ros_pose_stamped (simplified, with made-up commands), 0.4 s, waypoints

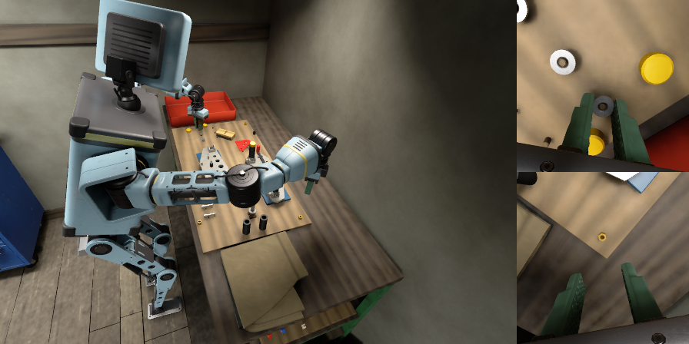R 651 -295 203, 0 0 -100, 62 78 0, 38. L 378 456 36, 0 0 -100, -62 78 0, 19. Base. Camera 164 -874 903, 32 67 -67, 93 -35 9
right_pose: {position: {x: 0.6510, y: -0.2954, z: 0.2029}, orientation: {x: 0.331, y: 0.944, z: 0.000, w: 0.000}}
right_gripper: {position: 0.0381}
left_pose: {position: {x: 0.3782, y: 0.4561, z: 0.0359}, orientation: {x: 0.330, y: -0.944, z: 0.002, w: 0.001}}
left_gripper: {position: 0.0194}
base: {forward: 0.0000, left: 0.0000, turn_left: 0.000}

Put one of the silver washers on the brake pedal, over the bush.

right_pose: {position: {x: 0.6509, y: -0.2955, z: 0.2030}, orientation: {x: 0.331, y: 0.944, z: 0.000, w: 0.000}}
left_pose: {position: {x: 0.3767, y: 0.4137, z: 0.0977}, orientation: {x: 0.377, y: -0.926, z: 0.001, w: -0.001}}
left_gripper: {position: 0.0000}
base: {forward: -0.0002, left: -0.0001, turn_left: 0.000}
